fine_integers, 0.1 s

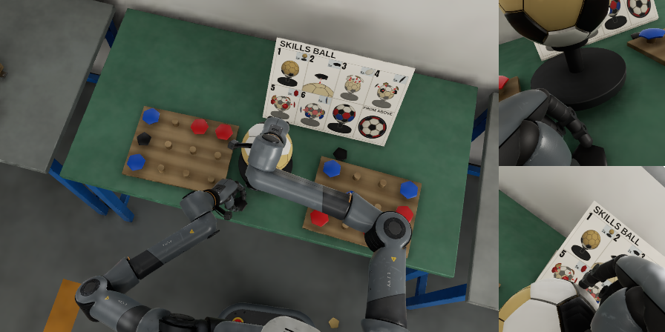R 635 79 1025, 2 0 -100, 98 -20 2, 63, tips 17 -7 123, 29 102 124, 6 44 75, -13 40 66. L 502 154 801, -13 -38 -92, -98 20 6, 13, tips 17 -25 124, 25 -64 125, 6 -44 68, -13 -42 61. Base. Camera 103 66 2334, 32 4 -95, 13 -99 0
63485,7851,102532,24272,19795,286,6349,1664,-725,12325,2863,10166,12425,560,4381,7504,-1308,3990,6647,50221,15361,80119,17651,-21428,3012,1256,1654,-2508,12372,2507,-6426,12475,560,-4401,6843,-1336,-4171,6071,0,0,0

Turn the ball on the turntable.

63613,7859,101769,22671,21638,30,4985,1660,-583,12338,2859,9730,12535,560,4382,7514,-1334,4034,6580,50309,15361,80059,17648,-21417,2997,0,1728,-2810,12326,2507,-6126,12392,560,-4404,6791,-1338,-4168,6081,1,0,-1
